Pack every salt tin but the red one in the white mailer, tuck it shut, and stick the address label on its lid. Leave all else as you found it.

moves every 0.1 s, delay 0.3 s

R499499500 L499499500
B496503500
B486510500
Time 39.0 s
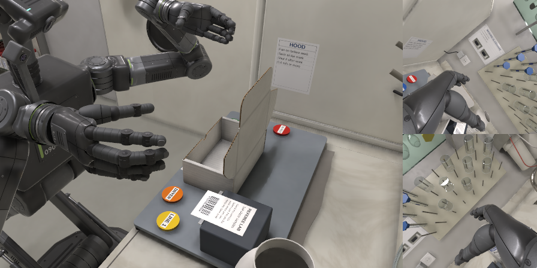C537 R483567344597506523524486404096t515488623i521606624m504606625r487607622l472604602e402626313 L504563435518502402402489482096t515512623i521394624m504394625r487393622l472396602e496621518

B473520500
B462528499
B456532499
B457532500
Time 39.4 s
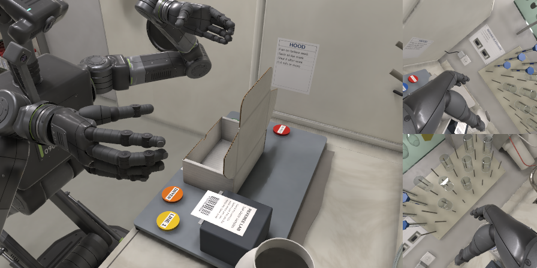C537 R482568346597506523524487404096t515488623i521606624m504606625r487607622l472604602e401626315 L502563437518502402402488482096t515512623i521394624m504394625r487393622l472396602e495621520

B463527500
B473519500
B487509500
hold
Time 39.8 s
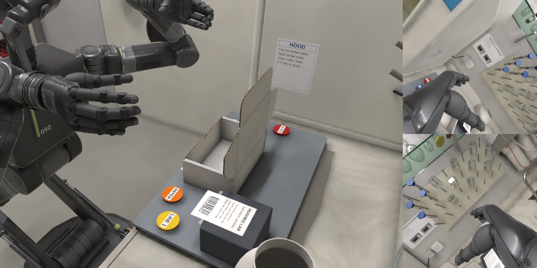C537 R471566367597506523524485404096t515488623i521606624m504606625r487607622l472604602e391626334 L492562458518501402402489482096t515512623i521394624m504394625r487393622l472396602e485621539

hold
hold
hold
hold
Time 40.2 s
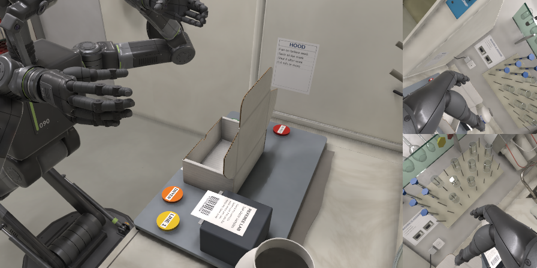C537 R468567374597506523524486404096t515488623i521606624m504606625r487607622l472604602e387626342 L489563465518502402402489482096t515512623i521394624m504394625r487393622l472396602e482621547

hold
hold
hold
R499499500
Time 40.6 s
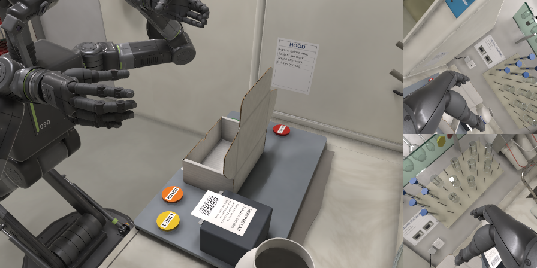C537 R468567373597506523524486404096t515488623i521606624m504606625r487607622l472604602e387626342 L489563464518502402402488482096t515512623i521394624m504394625r487393622l472396602e482621547

Li498500500m500513500r500505501
Li496500500m500539491r500528499l501515506
Li495500500m501556468r501560478l505546502
Lm502546454r502559452l507563477
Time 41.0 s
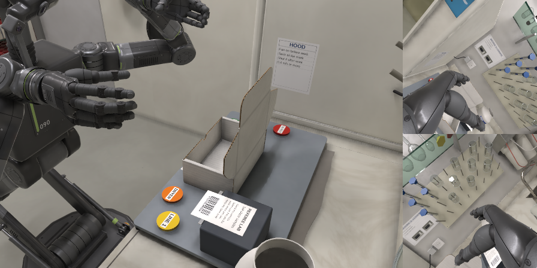C537 R469567373597506523524486404096t515488623i521606624m504606625r487607622l472604602e387626342 L490563464518502402402488482096t515512623i521394624m504394625r487393622l472396602e482621547

Li498500500m502523460r504534448l506547454
Lm501506479r502508467l504519458
Ll500500480
Lr500499497l501500496
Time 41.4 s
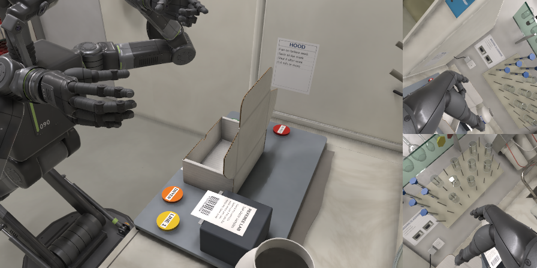C537 R468567373597506523524486404096t515488623i521606624m504606625r487607622l472604602e388626342 L489563464518502402402488482074t515512623i516396624m505451596r488452600l475443603e482621547

Lr500500499l501500498
Ri498500500m500487500r500495501 Lr500500499
Ri496500500m500461491r500472499l501485506 Ll500499497
Ri495500500m501444468r501440477l505454502 Ll500500499
Rm502454454r502442452l507437477 Ll500500499
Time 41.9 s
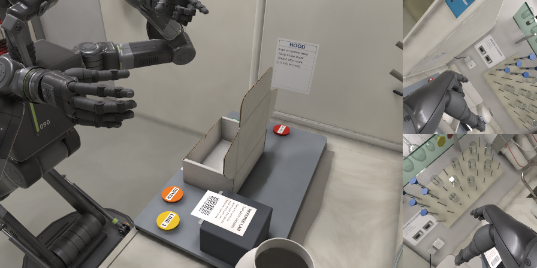C537 R469567373597506523524486404096t515488623i521606624m504606625r487607622l472604602e388626342 L489563464518502402402488482072t515512623i516395624m506456575r490460567l479462562e482621547

Ri498500500m502477460r505467448l506453454
Rm501494479r503492468l504481457
Rr500499492l500499479
Rr500500498l501500496
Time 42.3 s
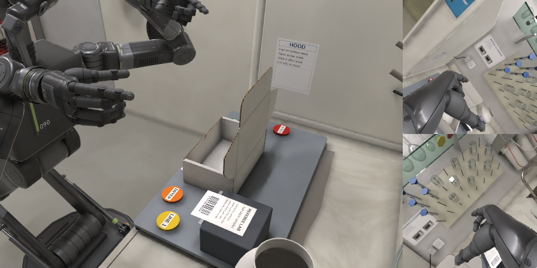C537 R469567373597506523524486404078t515488623i517605624m505556605r485558611l473571608e388626342 L489563464518502402402488482072t515512623i516395624m506457575r490460566l479461560e482621547

R499501500498499500500t500504501i500496501r499500498l501501498 L499500501501501498500t500496501i500504501
R499505499494496501500t500510501i500490501 L502505502504504495500t500490501i500509501
R499510499490494503500t500511501i500489501r500500498l500501498 L506510503507507491500t500489501i500511501
R500513499487492504500t500513500i500487500 L509514503509509489500t500487500i500513500
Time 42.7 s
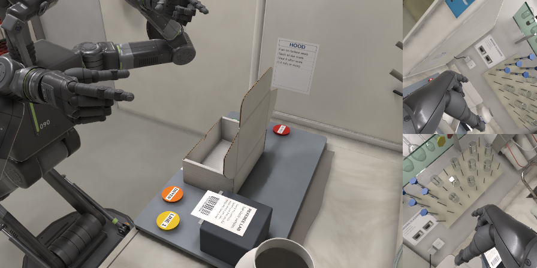C537 R468567373597506523524486404072t515488623i516605624m506544575r491540569l478538562e388626342 L489563464518502402402488482072t515512623i516395624m506457575r490460566l479461560e482621547

R501515499485491504500t500511500i500494500 L510516503510510487500t500494500i500502500
R500516498484490504500t500506500i500494500 L510516503511510487500t500494501i500507501m500500499r500500499l500499499
R500516498484490505500t500503500i500496500 L510516504511510486500t500496500i500505500r500499500l500499500
R500516499484491505500t500507500i500491500m500500498r500500499l500500499 L510515504511510486500t500495500i500505500r500499500
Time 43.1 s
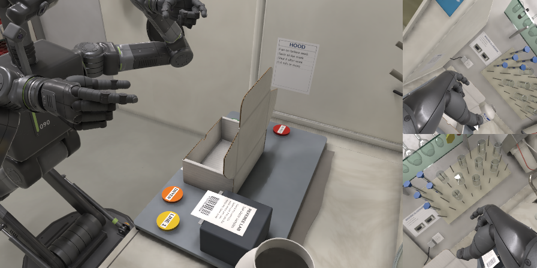C537 R469570373595511528530478407056t515498624i516594625m506544575r490540566l479539560e381629340 L491566464511507401401498488056t515502624i516405625m506457575r490460566l479461560e478627553

R501516500484490505500t500502500i500499500m500500499r499500500l501500500 L510516503511510487500t500491500i500507500m500500498r500500498l500500499
R501516500484490505500r499500500l501500500e478496495 L510516503511510487500t500499500i499500500m500500501r500501500l500501500
R501516499484490504500m500500501r500500501e479494496 L510516502511511486500m500500501
R501515499484490504500 L510517502511511486500r500500501
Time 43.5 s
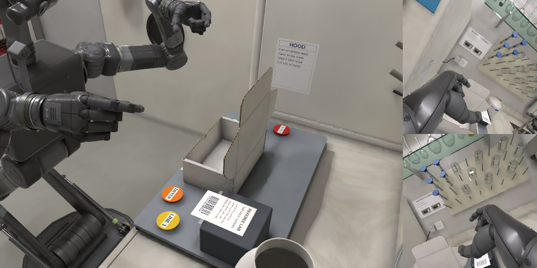C537 R469577373590525537544461419043t515507624i516586625m506544575r490540566l479539560e371631337 L495574466500522402402517504044t515494625i516414626m506456574r490460566l479461559e473633560

R501516499485490505500 L509516502511510486500i500499500
R501515500485491505500 L509516503511510487500
R501516500484491504500 L509516503511510487500
R501515500484490504500 L509516502511510487500
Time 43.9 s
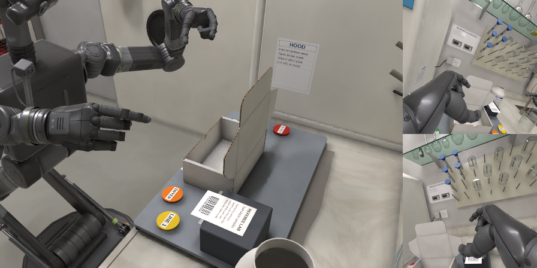C537 R470586373581542541559446440041t515508624i516586625m506544574r490540566l479539559e363629336 L500582467490539409410535525041t515492625i515414625m506456574r490460566l478461559e470636563

R500515500484490504500 L509516502511510486500
R500515500484490504500 L509516502511511486500
R501516501484491505500 L509516502511511486500
R501516501484491505500 L508516502511510486500
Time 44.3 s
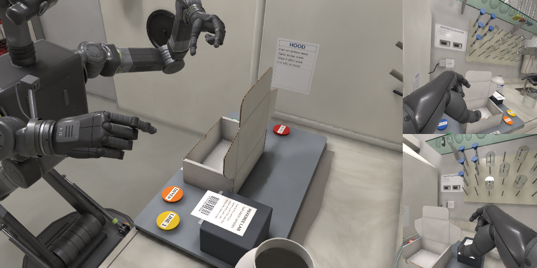C537 R471593373573554541568440458042t515508624i516586625m506544574r490540566l479539560e360627335 L503589468486553416420544541042t515492625i515414626m506456574r490460566l478461559e471638561

R501515501484490504500 L508516502511510487500
R501516501484490505500 L508516502511510487500
R502516501484490505500 L508516501511510487500
R502516501484490505500 L508517501511510486500
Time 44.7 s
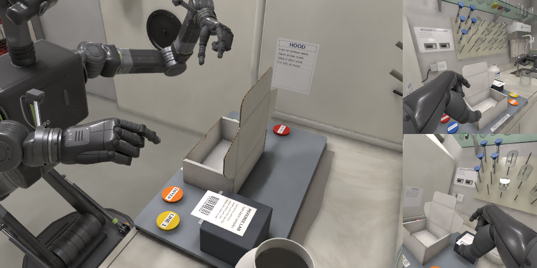C537 R471601373563569536577438485042t515508624i516586625m506544574r490540566l479539560e360626335 L508598470486570429440551562042t515492625i515414626m506456574r490460566l478461559e473639558

R502516501484491504500 L508516501511510486500
R502516502484491504500 L507517501511510487500
R502516501484491505500 L507516501511510487500
R503516502484490505500 L506517500511511487500
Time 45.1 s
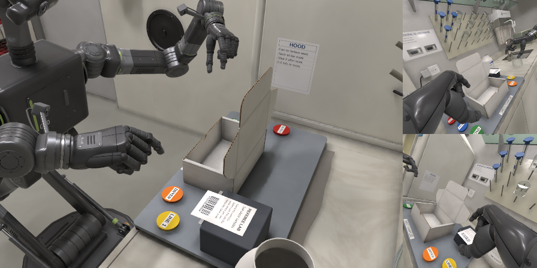C537 R472608373554579529581442507042t515508624i516586625m506544574r490540566l479539560e364625335 L512604470490580441457550575042t515492625i515414626m506456574r490460566l478461559e475638554

R503516501484490504500 L506517499511511486500
R503516502484490504500 L506518498511510486500
R504515501484491505500e512494502 L505517498511510487500
R504516502484491505500 L504518497511510487500
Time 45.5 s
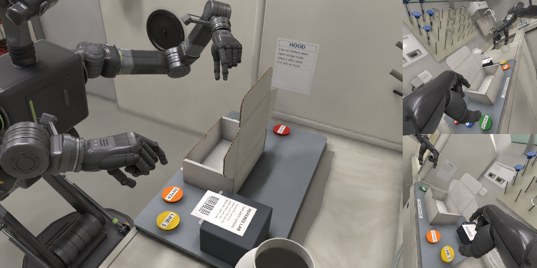C537 R473616373545588515582453533042t515508624i516586625m506544574r490540566l479539560e369625336 L516613471500590457481542589042t515492625i515414626m506456574r490460566l478461559e478637551

R505515501484491504500 L503518496511510487500
R506516502484490504500 L503518494511510486500
R506516502484490505500 L502518493511510486500
R506516503484490505500 L502519492511511487500
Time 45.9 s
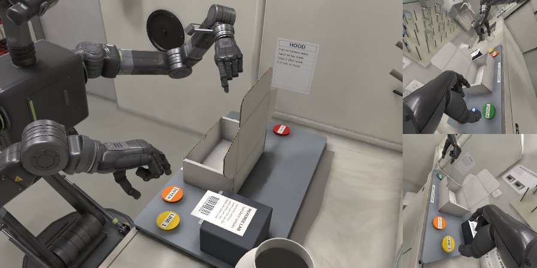C537 R475623372538593500579468553042t515508624i516586625m506544574r490540566l479539560e374623337 L519621471512595471501529596042t515492625i515414626m506456574r490460566l478461559e479637547

R505515502485491504500 L501518493510510487500
R505513501487493504500 L501516494509509489500
R503509501491495503500 L500511496507506492500
R501504501495497501500 L500505498
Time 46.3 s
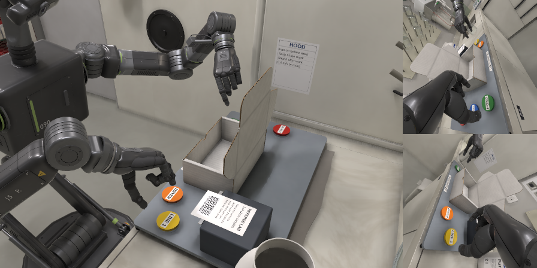C537 R477630373533593484571487569042t515508624i516586625m506544574r490540566l479539560e381622339 L521629469527595483520512597042t515492625i515414626m506456574r490460566l478461559e480637544

L499500499501501498500
hold
hold
hold
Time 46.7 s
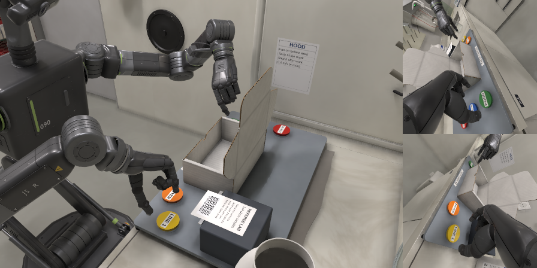C537 R479635373531591473566500575042t515508624i516586625m506544574r490540566l479539560e385621341 L522635467536593489529500596042t515492625i515414626m506456574r490460566l478461559e481637543

hold
hold
R498498500 L498498500
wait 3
R501510498 L502510499
R503522496 L505521498
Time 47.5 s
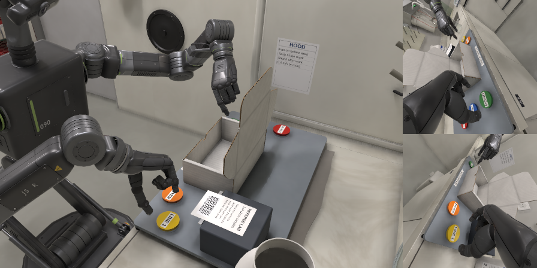C537 R479634373531591473566500575042t515508624i516586625m506544574r490540566l479539560e385621340 L522634467537592489530500595042t515492625i515414626m506456574r490460566l478461559e481637543

R504531495 L506530497
R504530495 L506530497
R502525497 L503525499
R500517499 L500517500
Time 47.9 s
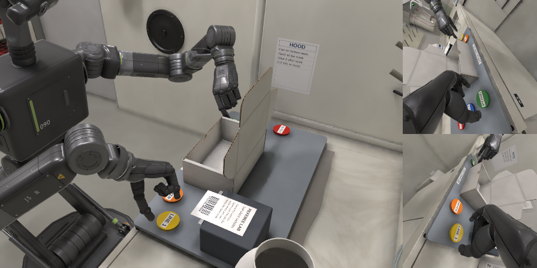C537 R480640372531591473566500575042t515508624i516586625m506544574r490540566l479539560e384623340 L523640466537592489530500595042t515492625i515414626m506456574r490460566l478461559e480639543

R498508501 L498508500
hold
R499500500
hold
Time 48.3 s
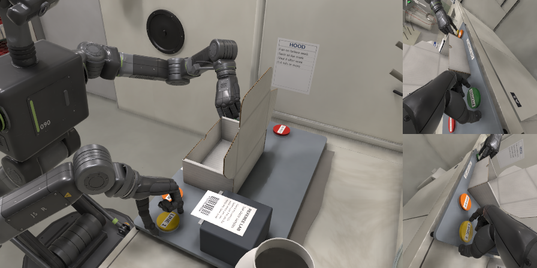C537 R481650371531591473566500575042t515508624i515586625m506544574r490540566l479539560e383628340 L525650466537592489530500595042t515492625i515414626m506456574r490460566l478461559e478644545

Ri499500500
Rt500506500i500493500 Lt500495500i500505500
Rt500511500i500488500 Lt500490500i500511500
Rt500512500i501487500 Lt500489500i500512500
Rt500498500i501488500 Lt501490500i501512500
Rt500503500i501498500m500500499r500500499 Lt501501500i501502500
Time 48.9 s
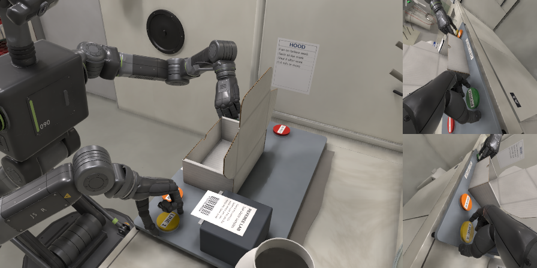C537 R481650371531591474566499575038t515511624i515584625m506544574r490540566l479539560e383629340 L525650466537592489530500595039t515491625i515416626m506456574r490460566l478461559e478644545

Rt500508499i501494499m500500497r500500497l500500498 Lt501496499i501507499m500500499r500500499l500499499
Rt500516498i501491498l500500497 L500500501t501490499i501512498m500500497r500500497l501499497
Rt501514498m500500497r500500497 Lt501486498i501514497
Rt501517497i502487498m500500497r500500497l501500497 Lm500500497r500500497l501499497
